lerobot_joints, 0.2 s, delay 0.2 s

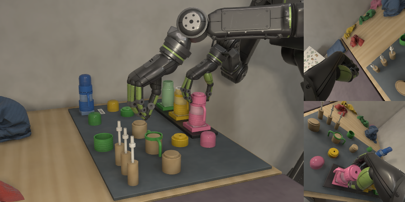R joints 9 23 -36 134 -5 -103 49, 373 -145 130, 0 -1 -100, 98 -19 1, 46, tips 11 13 124, 22 73 126, 4 74 126, -13 65 122, -28 67 109. L joints 83 30 -87 63 -113 53 -150, 680 178 216, 0 -1 -100, -98 17 0, 0, tips 15 -41 124, 22 -51 126, 4 -50 125, -12 -51 121, -28 -53 110. Torso joints 458. Base. Camera 939 912 470, -34 -90 -28, -94 35 -1
{"right_j1.pos": 9.1, "right_j2.pos": 22.8, "right_j3.pos": -35.7, "right_j4.pos": 133.8, "right_j5.pos": -5.3, "right_j6.pos": -103.2, "right_j7.pos": 48.9, "right_grip.pos": 48, "right_thumb_x.pos": 11.2, "right_thumb_y.pos": 12.9, "right_thumb_z.pos": 124.2, "right_index_x.pos": 22.4, "right_index_y.pos": 73.5, "right_index_z.pos": 125.7, "right_middle_x.pos": 4.1, "right_middle_y.pos": 74.5, "right_middle_z.pos": 125.9, "right_ring_x.pos": -12.7, "right_ring_y.pos": 65.4, "right_ring_z.pos": 122.0, "right_little_x.pos": -27.9, "right_little_y.pos": 66.9, "right_little_z.pos": 108.9, "left_j1.pos": 82.8, "left_j2.pos": 29.6, "left_j3.pos": -87.3, "left_j4.pos": 63.4, "left_j5.pos": -112.5, "left_j6.pos": 52.8, "left_j7.pos": -149.7, "left_grip.pos": 0, "left_thumb_x.pos": 14.7, "left_thumb_y.pos": -41.2, "left_thumb_z.pos": 124.1, "left_index_x.pos": 21.6, "left_index_y.pos": -51.1, "left_index_z.pos": 125.9, "left_middle_x.pos": 3.9, "left_middle_y.pos": -49.8, "left_middle_z.pos": 125.0, "left_ring_x.pos": -12.3, "left_ring_y.pos": -51.1, "left_ring_z.pos": 121.5, "left_little_x.pos": -27.9, "left_little_y.pos": -52.9, "left_little_z.pos": 109.5, "t1.pos": 458.1, "forward.pos": 0.0, "left.pos": 0.0, "turn_left.pos": 0.0}

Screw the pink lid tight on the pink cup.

{"right_j1.pos": 9.2, "right_j2.pos": 21.1, "right_j3.pos": -36.1, "right_j4.pos": 133.3, "right_j5.pos": -8.0, "right_j6.pos": -105.2, "right_j7.pos": 50.3, "right_grip.pos": 32, "right_thumb_x.pos": 23.9, "right_thumb_y.pos": 52.9, "right_thumb_z.pos": 113.1, "right_index_x.pos": 19.5, "right_index_y.pos": 48.6, "right_index_z.pos": 118.7, "right_middle_x.pos": 4.6, "right_middle_y.pos": 57.3, "right_middle_z.pos": 120.7, "right_ring_x.pos": -11.7, "right_ring_y.pos": 60.4, "right_ring_z.pos": 120.0, "right_little_x.pos": -27.9, "right_little_y.pos": 66.7, "right_little_z.pos": 108.9, "left_j1.pos": 82.8, "left_j2.pos": 29.7, "left_j3.pos": -87.3, "left_j4.pos": 63.5, "left_j5.pos": -112.6, "left_j6.pos": 52.8, "left_j7.pos": -149.7, "left_grip.pos": 0, "left_thumb_x.pos": 14.9, "left_thumb_y.pos": -44.8, "left_thumb_z.pos": 123.0, "left_index_x.pos": 21.2, "left_index_y.pos": -48.2, "left_index_z.pos": 124.9, "left_middle_x.pos": 3.9, "left_middle_y.pos": -49.8, "left_middle_z.pos": 124.8, "left_ring_x.pos": -12.4, "left_ring_y.pos": -51.0, "left_ring_z.pos": 121.5, "left_little_x.pos": -27.8, "left_little_y.pos": -52.9, "left_little_z.pos": 109.5, "t1.pos": 458.1, "forward.pos": 0.0, "left.pos": -0.1, "turn_left.pos": 0.0}
